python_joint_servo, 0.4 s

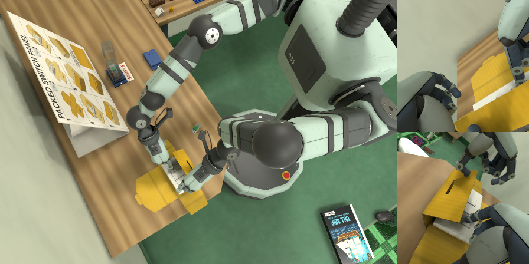R joints 92 -10 35 39 7 -57 -82, 539 55 39, -19 -14 -97, -5 99 -13, 61, tips 13 -11 103, 13 90 104, 5 37 62, -9 34 55. L joints 114 5 31 116 58 39 50, 503 170 59, 22 -4 -97, -86 -49 -18, 29, tips 13 -11 91, 13 -68 92, 5 -37 63, -8 -34 56. Torso joints 738. Base. Camera 568 332 947, -16 -33 -93, -95 31 5
right.servo_j([1.598, -0.176, 0.610, 0.686, 0.120, -0.998, -1.425])
right.gripper.move(0.061)
right.move_thumb(0.013, -0.011, 0.103)
right.move_index(0.013, 0.090, 0.104)
right.move_middle(0.005, 0.037, 0.062)
right.move_ring(-0.009, 0.034, 0.055)
left.servo_j([1.984, 0.090, 0.549, 2.029, 1.020, 0.688, 0.876])
left.gripper.move(0.029)
left.move_thumb(0.013, -0.011, 0.091)
left.move_index(0.013, -0.068, 0.092)
left.move_middle(0.005, -0.037, 0.063)
left.move_ring(-0.008, -0.034, 0.056)
torso.move(0.738)
base.move(0.000, 0.000, 0.000)

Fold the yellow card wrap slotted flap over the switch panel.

right.servo_j([1.579, -0.203, 0.576, 0.662, 0.138, -1.019, -1.425])
right.gripper.move(0.046)
right.move_thumb(0.013, -0.010, 0.104)
right.move_index(0.016, 0.074, 0.108)
left.servo_j([1.970, 0.235, 0.501, 1.885, 0.722, 0.545, 0.524])
left.gripper.move(0.028)
left.move_thumb(0.012, -0.011, 0.090)
left.move_middle(0.005, -0.037, 0.062)
left.move_ring(-0.008, -0.034, 0.055)
